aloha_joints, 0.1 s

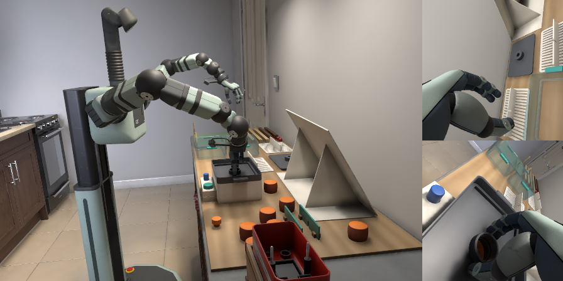R joints 118 38 34 79 17 -53 -114, 531 -226 92, -2 0 -100, 0 100 0, 50, tips 13 7 104, 20 70 105, 5 70 105, -9 35 50. L joints 150 59 46 102 52 -15 -77, 531 311 273, 13 9 -99, -86 51 -7, 35, tips 13 -15 105, 20 -60 106, 5 -63 105, -8 -33 56. Torso joints 751. Base. Camera 553 -1310 462, -9 97 -23, 100 8 -6
[2.611, 1.034, 0.797, 1.781, 0.912, -0.255, -1.340, 0.43, 0.013, -0.015, 0.105, 0.020, -0.060, 0.106, 0.005, -0.063, 0.105, -0.008, -0.033, 0.056, 2.056, 0.657, 0.586, 1.377, 0.305, -0.924, -1.998, 0.62, 0.013, 0.007, 0.104, 0.020, 0.070, 0.105, 0.005, 0.070, 0.105, -0.009, 0.035, 0.050, 0.751, 0.000, 0.000, 0.000]

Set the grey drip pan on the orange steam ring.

[2.567, 1.077, 0.756, 1.738, 0.821, -0.294, -1.549, 0.33, 0.013, -0.018, 0.105, 0.020, -0.056, 0.106, 0.005, -0.059, 0.105, -0.008, -0.033, 0.056, 2.092, 0.655, 0.587, 1.391, 0.318, -0.935, -1.981, 0.65, 0.013, 0.007, 0.104, 0.020, 0.071, 0.105, 0.005, 0.074, 0.105, -0.009, 0.033, 0.053, 0.751, 0.000, 0.000, 0.000]
